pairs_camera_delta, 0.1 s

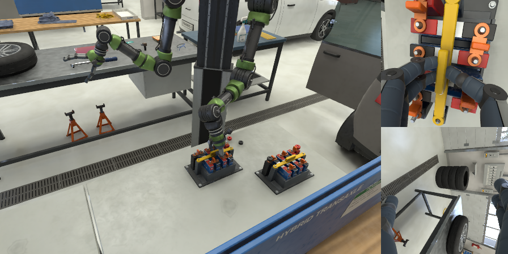R -592 -298 1248, -85 53 4, -42 -63 -66, 126, tips 0 -75 146, 12 74 147, -12 74 147. L 126 121 1167, 5 59 80, 48 69 -54, 5, tips 0 8 141, 12 -14 145, -12 -13 146. Base. Camera 911, 3 -80 -60

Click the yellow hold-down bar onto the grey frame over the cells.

R: position x=-1 y=+2 z=-2 rotation rx=+0.1 ry=+0.0 rz=+0.0 index index_x=+0 index_y=+0 index_z=+0 middle middle_x=+0 middle_y=+0 middle_z=+0 | L: position x=-1 y=-2 z=+0 rotation rx=+0.1 ry=+0.1 rz=-0.1 grip=-5 thumb thumb_x=+0 thumb_y=-29 thumb_z=-19 index index_x=+0 index_y=+28 index_z=-14 middle middle_x=+0 middle_y=+30 middle_z=-15 | base forward=+0 left=+0 turn_left=+0.0
